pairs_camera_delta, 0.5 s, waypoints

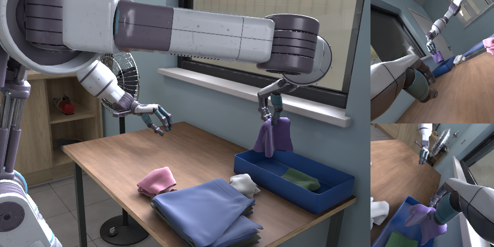R 314 -15 1309, 7 91 40, -57 -30 77, 4, tips 21 40 153, 33 64 154, 7 66 155. L -98 29 1613, 59 81 -4, -66 51 55, 20, tips 22 -37 153, 30 -78 155, 6 -78 154. Base. Camera 619, 2 -95 -31

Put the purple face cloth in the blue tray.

R: position x=+91 y=+74 z=-85 rotation rx=-6.3 ry=+0.8 rz=-3.3 grip=-4 thumb thumb_x=+3 thumb_y=+30 thumb_z=-11 index index_x=-4 index_y=-16 index_z=-8 middle middle_x=+0 middle_y=-11 middle_z=-6 | L: position x=+0 y=+1 z=+0 grip=-1 thumb thumb_x=+0 thumb_y=+0 thumb_z=+0 index index_x=+0 index_y=+0 index_z=+0 middle middle_x=+0 middle_y=+0 middle_z=+0 | base forward=+0 left=+0 turn_left=+0.0
